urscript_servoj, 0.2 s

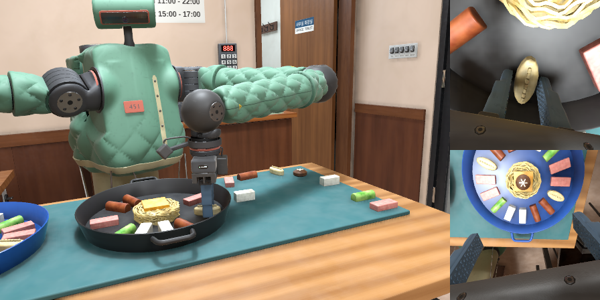R joints 152 87 -126 118 -75 111 -148, 535 -569 291, 0 0 -100, 0 -100 0, 110. L joints 90 17 -93 98 89 -87 -47, 723 -123 30, 0 0 -100, -79 61 0, 31. Torso joints 574. Base. Camera 1332 -498 313, -80 56 -22, 58 81 -5
servoj([2.6588, 1.5203, -2.2062, 2.0546, -1.3144, 1.9417, -2.5766]) # right
rq_move(0) # right
servoj([1.5641, 0.3026, -1.6170, 1.7103, 1.5527, -1.5187, -0.8201]) # left
rq_move(184) # left
set_torso([0.574])
set_base([0.000, 0.000, 0.0000])

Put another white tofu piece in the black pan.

servoj([2.6570, 1.5236, -2.2079, 2.0576, -1.3180, 1.9395, -2.5768]) # right
servoj([1.5775, 0.3039, -1.6058, 1.7149, 1.5669, -1.5319, -0.8173]) # left
set_torso([0.577])
set_base([0.000, 0.000, -0.0002])
